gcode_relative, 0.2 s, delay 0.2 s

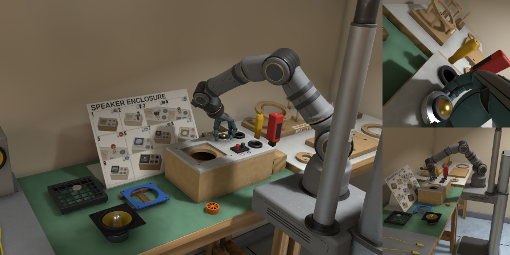R 478 61 140, 1 0 -100, -9 -100 0, 45, tips 13 10 105, 20 67 105, 5 67 105. Base. Camera -555 937 729, 76 -53 -38, -56 -83 5

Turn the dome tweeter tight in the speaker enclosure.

G91 G1 X0.0 Y0.0 Z0.0 A-0.1 B0.4 C-10.4 S46.1
M100 (thumb) -0.7 -8.1 -0.1
M100 (index) 1.0 4.0 0.0
M100 (middle) 0.0 4.3 0.2
